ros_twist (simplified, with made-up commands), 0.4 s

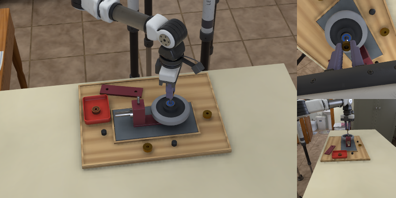R 722 111 148, 1 0 -100, 100 -5 1, 18. Base. Camera 1763 281 1227, -67 -15 -73, -21 98 -1

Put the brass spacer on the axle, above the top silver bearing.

twist: {linear: {x: 0.000, y: -0.001, z: -0.027}, angular: {x: 0.00, y: 0.00, z: 0.00}}
gripper: {position: 0.000}
cmd_vel: {linear: {x: 0.000, y: 0.000}, angular: {z: 0.000}}
